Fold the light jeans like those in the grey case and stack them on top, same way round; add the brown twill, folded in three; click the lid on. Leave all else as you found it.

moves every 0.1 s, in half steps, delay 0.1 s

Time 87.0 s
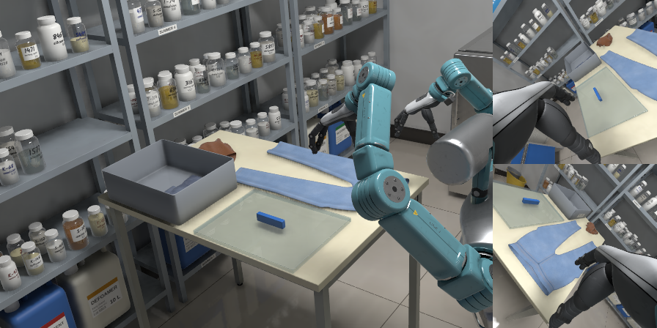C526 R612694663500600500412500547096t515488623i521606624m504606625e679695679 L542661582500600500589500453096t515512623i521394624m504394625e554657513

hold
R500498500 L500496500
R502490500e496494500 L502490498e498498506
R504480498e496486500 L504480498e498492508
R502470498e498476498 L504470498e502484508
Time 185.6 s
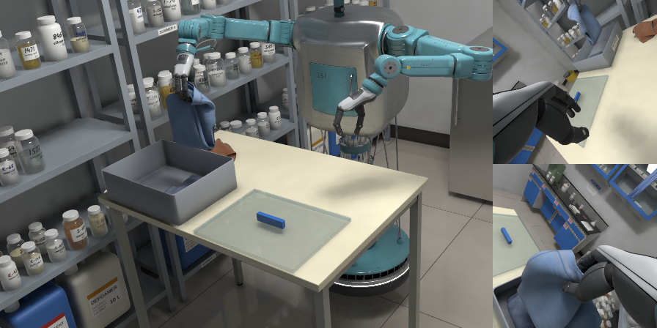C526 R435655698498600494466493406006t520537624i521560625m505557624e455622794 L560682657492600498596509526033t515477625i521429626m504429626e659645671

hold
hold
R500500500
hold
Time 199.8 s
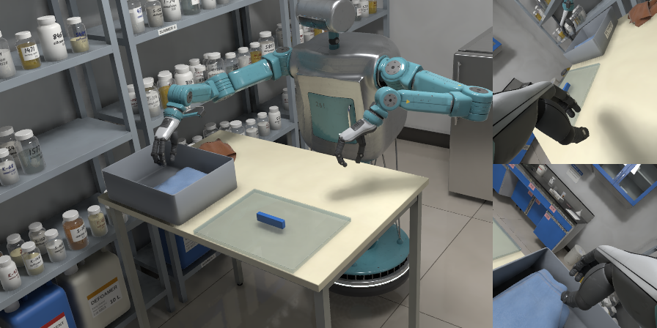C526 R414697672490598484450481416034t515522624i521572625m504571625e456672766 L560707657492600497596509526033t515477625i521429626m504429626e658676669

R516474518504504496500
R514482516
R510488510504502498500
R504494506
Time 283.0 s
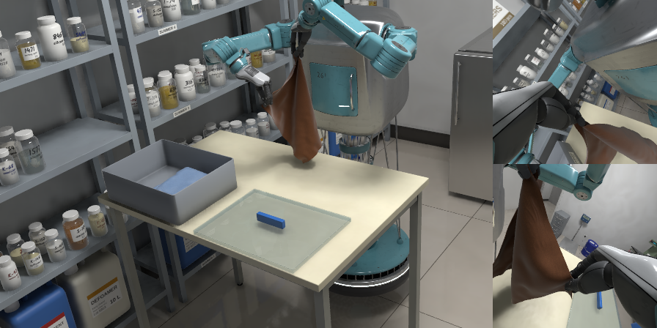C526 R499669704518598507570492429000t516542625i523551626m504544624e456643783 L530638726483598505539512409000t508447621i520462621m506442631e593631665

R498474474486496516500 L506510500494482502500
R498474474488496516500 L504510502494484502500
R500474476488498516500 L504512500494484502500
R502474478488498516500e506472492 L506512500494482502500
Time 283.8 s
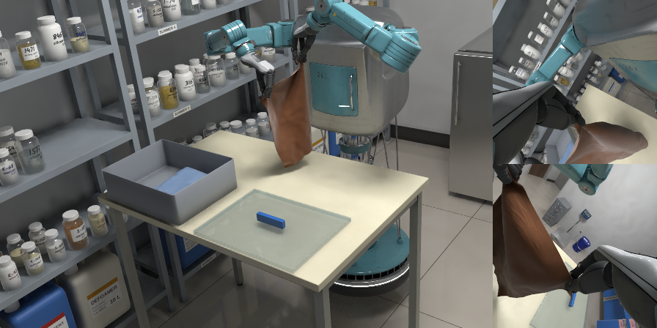C526 R499658693496599489574496433000t516542625i523551626m504544624e459633777 L532643726480598492561506421000t508447621i520462621m506442631e600628663

R506478486490498512500 L504512500494486500500
R508480488490500512500 L502512500494486500500
R506480490490498512500 L502510502496486500500e506484502
R506484492492498510500 L502510500496488500500e508486500
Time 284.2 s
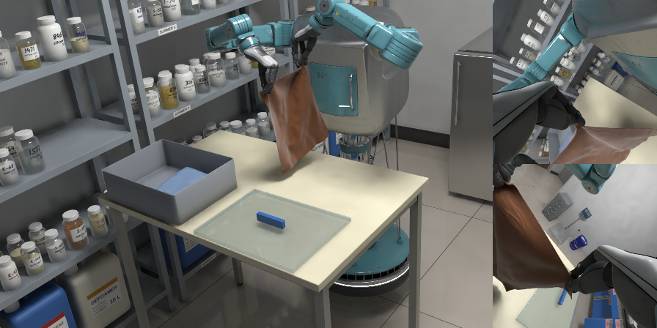C526 R500653690487597482575498434000t516542625i523551626m504544624e461630775 L533646725481597486569503427000t508447621i520462621m506442631e601626663

R508486492492498508500 L504510500496490500500
R508488492494500508500 L502510500496492500500
R506488494494500508500 L502506500496492500500
R504490496496500506500 L502506502498494500500
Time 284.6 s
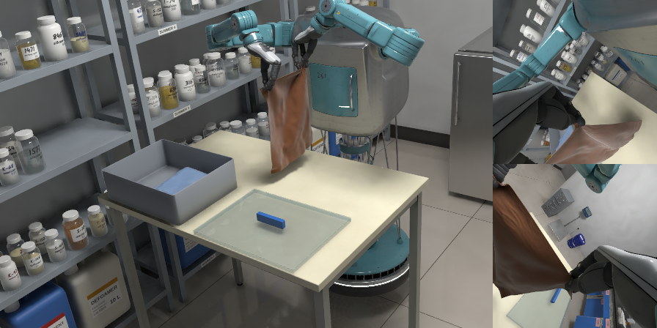C526 R501650688480595476576499435000t516542625i523551626m504544624e462627774 L533648725483597482574501433000t508447621i520462621m506442631e602623664

R502492498496498504500 L500506502498496500500
R502496498 L500504500498496500500
R502498498498500502500
L502502500
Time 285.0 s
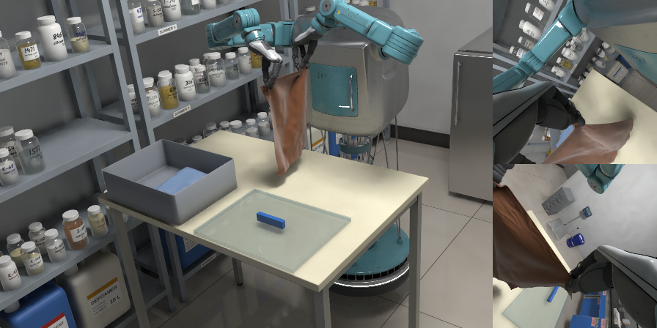C526 R502649687479594474577499436000t516542625i523551626m504544624e462626774 L534648725483597480576500435000t508447621i520462621m506442631e602622664

hold
L500500500
hold
hold
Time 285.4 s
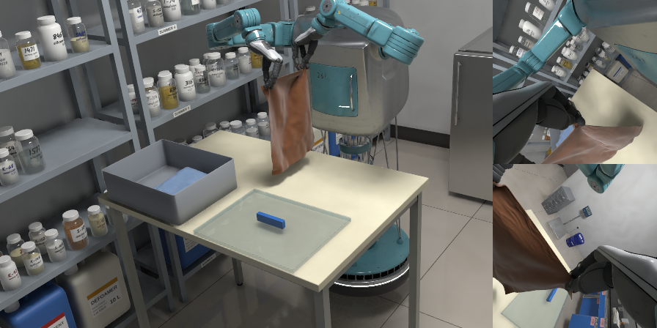C526 R502649687478594474577500436000t516542625i523551626m504544624e462626773 L534649725483597480576500435000t508447621i520462621m506442631e602622664

L500500500
hold
hold
hold
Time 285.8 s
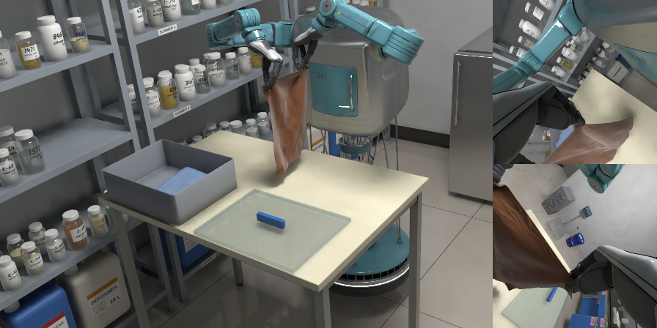C526 R502649687478594474577500436000t516542625i523551626m504544624e462626773 L534649725483597480576500435000t508447621i520462621m506442631e602622664

hold
hold
hold
hold
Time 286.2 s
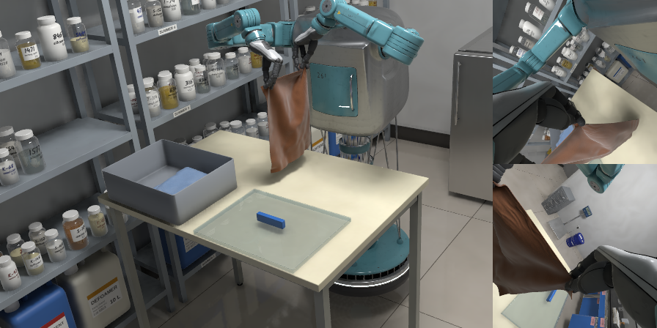C526 R502649687478594474577500436000t516542625i523551626m504544624e462626773 L534649725483597480576500435000t508447621i520462621m506442631e602622664

hold
hold
hold
hold
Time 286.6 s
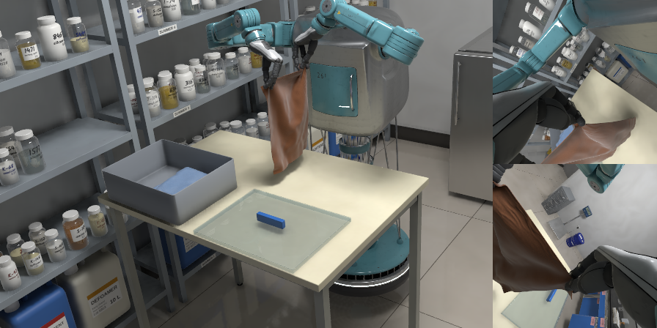C526 R502649687478594474577500436000t516542625i523551626m504544624e462626773 L534649725483597480576500435000t508447621i520462621m506442631e602622664

hold
hold
hold
hold
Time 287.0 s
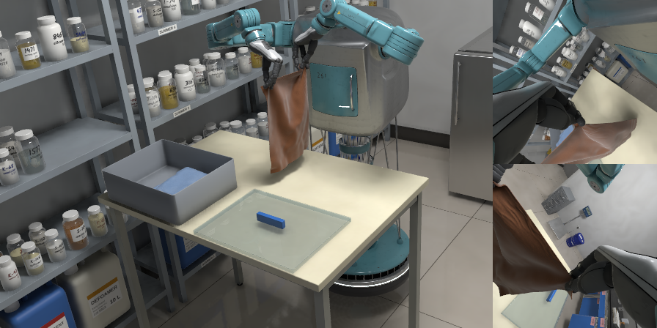C526 R502649687478594474577500436000t516542625i523551626m504544624e462626773 L534649725483597480576500435000t508447621i520462621m506442631e602622664

hold
hold
hold
hold
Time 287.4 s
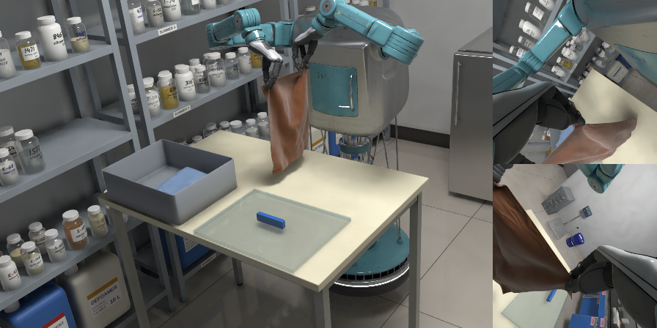C526 R502649687478594474577500436000t516542625i523551626m504544624e462626773 L534649725483597480576500435000t508447621i520462621m506442631e602622664

hold
hold
hold
hold
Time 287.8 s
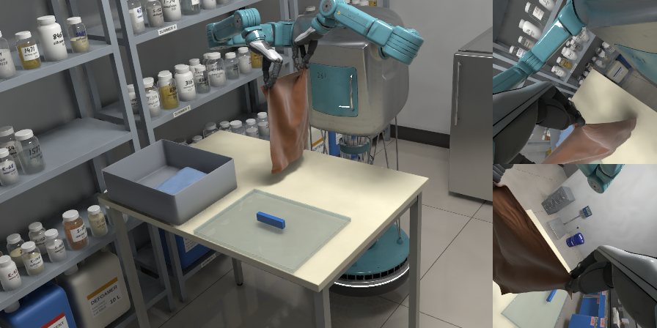C526 R502649687478594474577500436000t516542625i523551626m504544624e462626773 L534649725483597480576500435000t508447621i520462621m506442631e602622664

hold
hold
R496498504 L498500502
R494498506 L494500506
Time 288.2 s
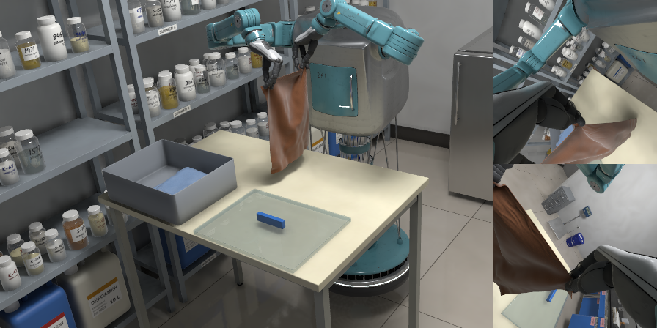C526 R502649687478594474577500436000t516542625i523551626m504544624e462626773 L534649725483597480576500435000t508447621i520462621m506442631e602622664

R488498512 L486502512
R482498516 L480502518
R474498524 L474502524502500500500
R466496530e482500538 L468502528
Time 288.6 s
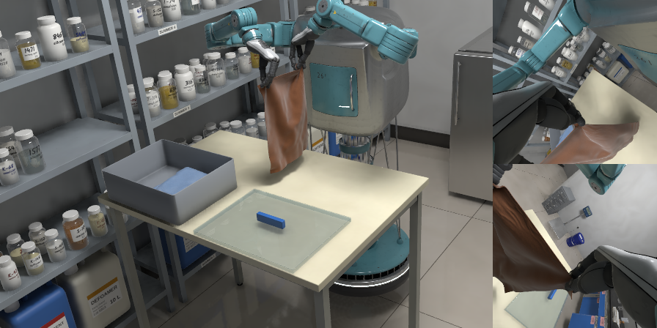C526 R499648690478594474577500436000t516542625i523551626m504544624e461627776 L530649728483597481576500435000t508447621i520462621m506442631e598622665

R458496536 L460504534502500498500
R454496540 L452504540
R450498544 L448506546502500498500
R446498546 L446506548
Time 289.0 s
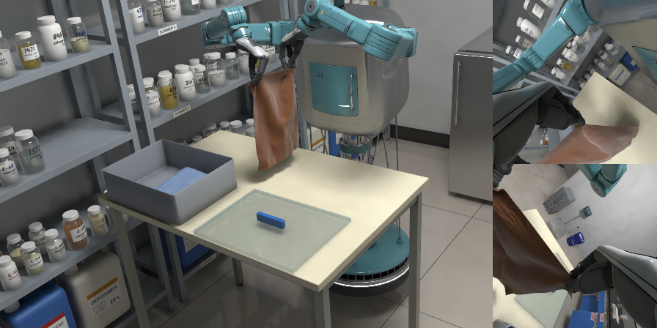C526 R490648698478594473577499436000t516542625i523551626m504544624e456627784 L521650736484597482576500435000t508447621i520462621m506442631e588620669

R444500550 L446506550502500500500
R444500550 L446506550502500500500
R444500548e488506554 L444508548502500498500
R444500548e490506556 L444510548502498498500
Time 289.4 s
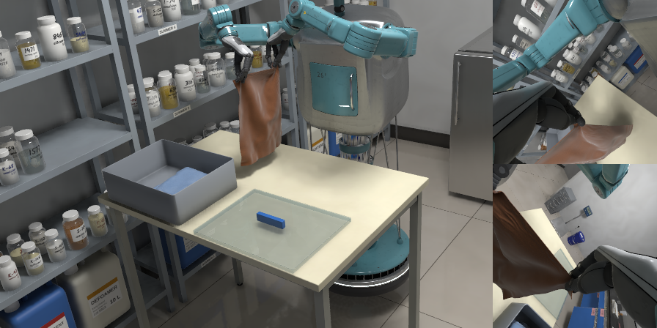C526 R478647708478594473577499436000t516542625i523551626m504544624e453630795 L510651746486598483576500435000t508447621i520462621m506442631e575619677

R444502550e492508552 L446510550504500498500e456488548
R446504548e494510550 L446510550e466474548
R448506546 L448510546502500500500e474460552
R452506542 L452510542502500500500e478458554
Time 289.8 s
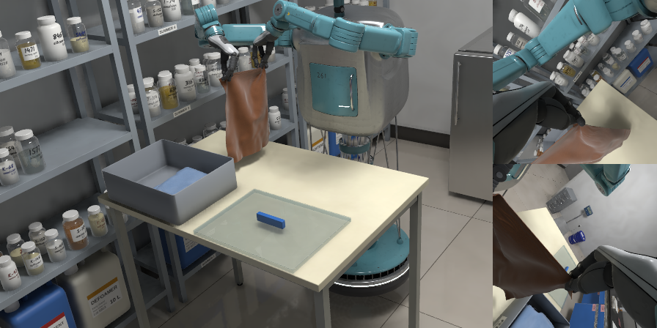C526 R466648718478594474577499436000t516542625i523551626m504544624e451632806 L498653756488598485576500435000t508447621i520462621m506442631e565616688

R458506538500500500500 L460508538502500500500e482468548
R464506530 L466508532502500500500e484478542
R472504524 L472508526502500500500e486486534
R478504520 L478506520502500500500e488494526
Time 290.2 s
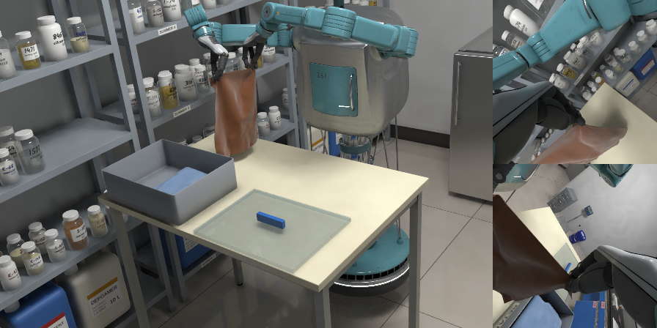C526 R457649726479594474577499436000t516542625i523551626m504544624e450634814 L489655764488598486576500435000t508447621i520462621m506442631e560609698

R484502514 L486504512e492496518
R490502506 L492502508
R498502500 L498502502
R502506498 L502506498
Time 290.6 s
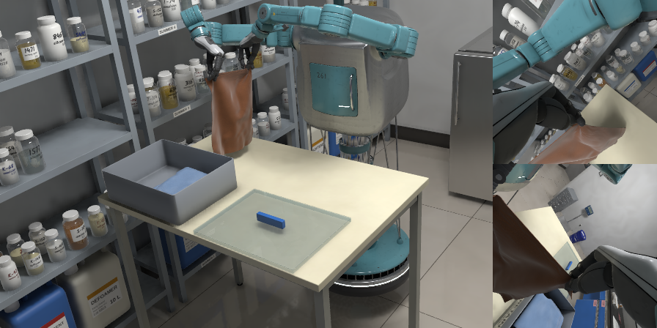C526 R454650728479594474577499436000t516542625i523551626m504544624e450635817 L486656766488598487576500435000t508447621i520462621m506442631e558608703

R506512494 L508512494
R510516490502500502500 L510516490
R516522486502502504500 L514522488
R520528482502502504500 L518528484
